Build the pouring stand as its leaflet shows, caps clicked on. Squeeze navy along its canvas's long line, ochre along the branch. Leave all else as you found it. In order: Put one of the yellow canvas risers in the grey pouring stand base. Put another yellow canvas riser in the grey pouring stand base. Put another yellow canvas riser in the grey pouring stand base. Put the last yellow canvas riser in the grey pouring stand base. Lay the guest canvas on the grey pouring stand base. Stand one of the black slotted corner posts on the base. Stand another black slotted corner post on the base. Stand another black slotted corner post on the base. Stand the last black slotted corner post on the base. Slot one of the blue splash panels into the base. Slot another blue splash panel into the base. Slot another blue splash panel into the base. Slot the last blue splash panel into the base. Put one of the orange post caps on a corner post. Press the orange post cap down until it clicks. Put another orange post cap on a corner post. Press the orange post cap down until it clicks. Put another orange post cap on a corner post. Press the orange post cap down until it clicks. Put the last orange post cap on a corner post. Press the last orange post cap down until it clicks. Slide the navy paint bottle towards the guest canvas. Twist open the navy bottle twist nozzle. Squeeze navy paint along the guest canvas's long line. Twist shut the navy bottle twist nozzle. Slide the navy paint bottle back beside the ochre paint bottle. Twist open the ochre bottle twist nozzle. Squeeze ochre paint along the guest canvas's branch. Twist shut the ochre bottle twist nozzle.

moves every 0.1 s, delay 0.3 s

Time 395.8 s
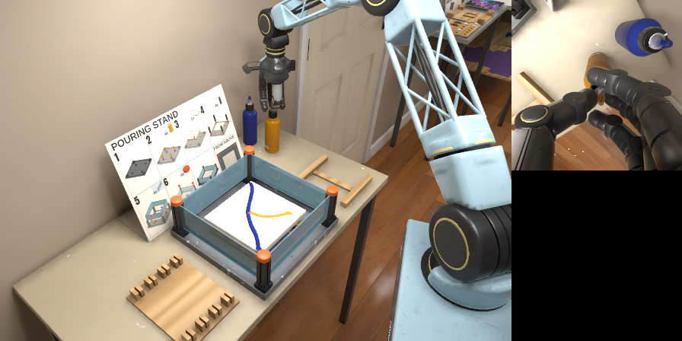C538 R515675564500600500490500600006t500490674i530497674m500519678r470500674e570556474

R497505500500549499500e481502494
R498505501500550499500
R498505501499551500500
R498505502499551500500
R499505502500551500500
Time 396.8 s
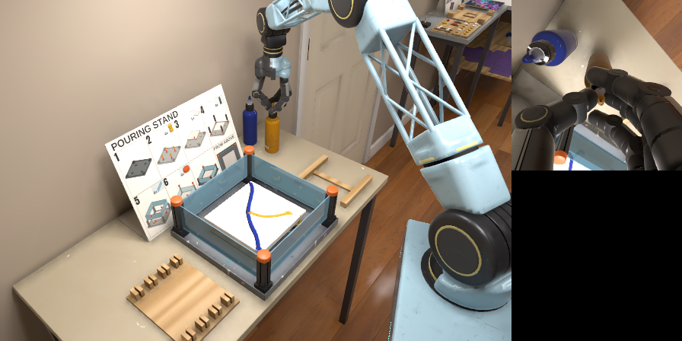C538 R513675565500600500600500491006t500490674i530497674m500519678r470500674e552557467

R500503501500524500500
R499500500m500482493
R500498500500503500500t500505498m500491497
Rt500500499m500500501
Rt500500499i500501500m500501500r500501500
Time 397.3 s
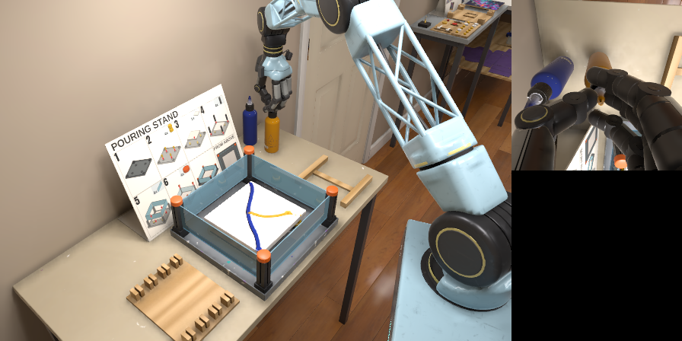C538 R513675566500600500575500434006t500489674i530497674m500518678r470500674e546558465

Rt500500499
Rt500499500i500502500m500501499r500502500
Ri500503500m500501499r500503500
Rt500494500i500507501m500505499r500507501
Rt500490501i500515503m500506500r500514503
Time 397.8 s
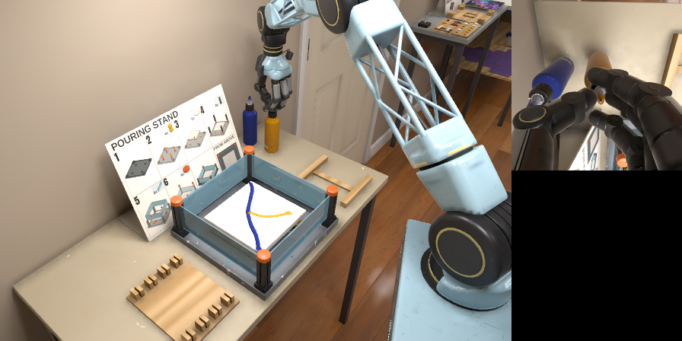C538 R513674566500600500575500434010t500488674i530498674m500521679r470501674e546558465

Ri500518503m500504500r500514503
Rt500495501m500501500r500511502
Rt500498501i500508501m500498500r500506501
Ri500504501r500503501
Rm500497500r500502501
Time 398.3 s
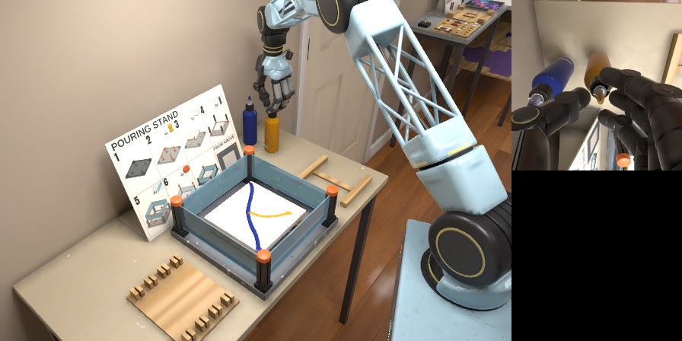C538 R513674566500600500575500434024t500479675i530516677m500526678r470516677e546558465

Rm500497500
Rm500497500
Rm500497500
Rt500499500i500502500m500499500r500501500
R500495500t500496500i500505500m500503500r500505500
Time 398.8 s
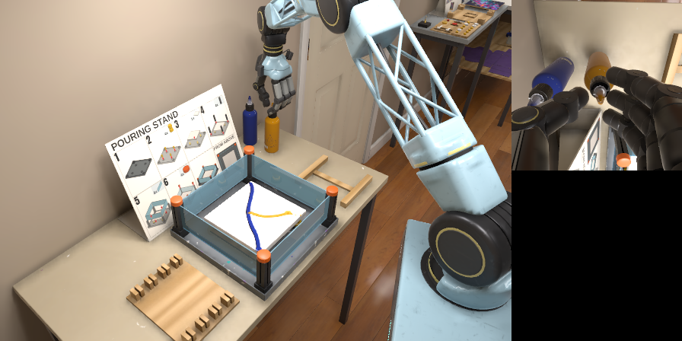C538 R513674566500600500575500434021t500478676i530519678m500522678r470520678e546558465

R500486500t500492500i500508500m500507500r500508500
R501474499t500490500i500510500m500510500r500510500
R501464498t500488500i500511500m500511500r500511500
R505460491t500488500i500512500m500511500r500511500
R510461481t500488500i500512500m500512500r500512500
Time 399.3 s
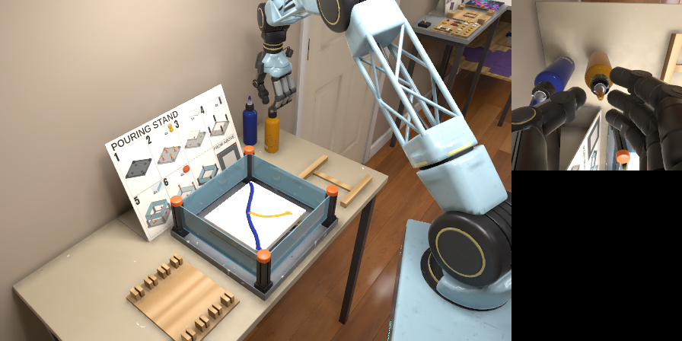C538 R514669566500600500575500434032t500472676i530527678m500527678r470527678e546556463

R517465468t500488500i500512500m500512500r500512500
R521470459t500491500
R523474454
R524476454
R521480461
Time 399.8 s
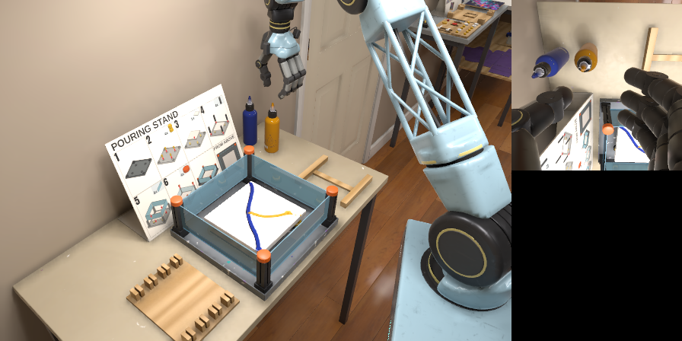C538 R519652556500600501575500434063t500456676i530543678m500542678r470542678e550545454

R515486472
R508493485
R502498494
hold
R500500500
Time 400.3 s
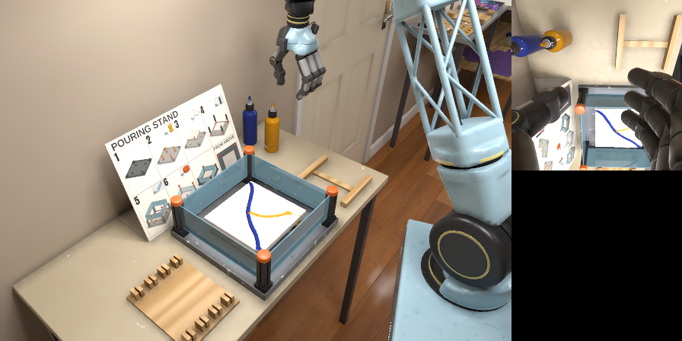C538 R528642538500600501575501434069t500453676i530545678m500545678r470545678e560529435

hold
hold
hold
hold
hold
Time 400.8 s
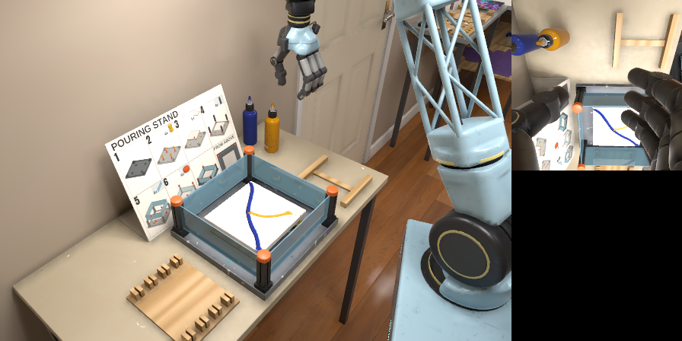C538 R529642537500600500575500434069t500453676i530545678m500545678r470545678e560528434

hold
hold
hold
hold
hold
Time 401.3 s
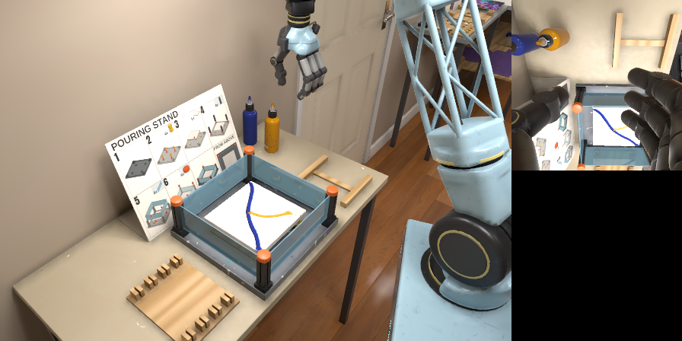C538 R529642537500600500575500434069t500453676i530545678m500545678r470545678e560528434

hold
hold
hold
hold
hold
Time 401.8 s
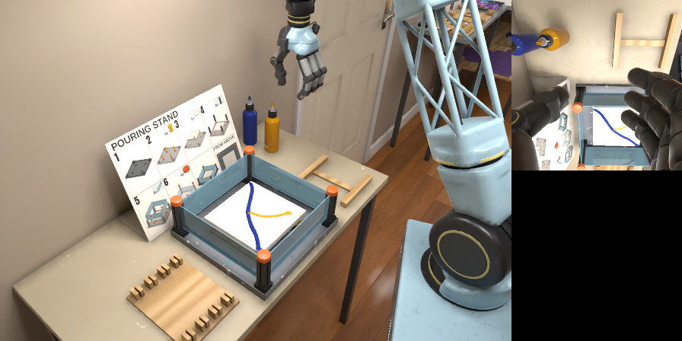C538 R529642537500600500575500434069t500453676i530545678m500545678r470545678e560528434

done
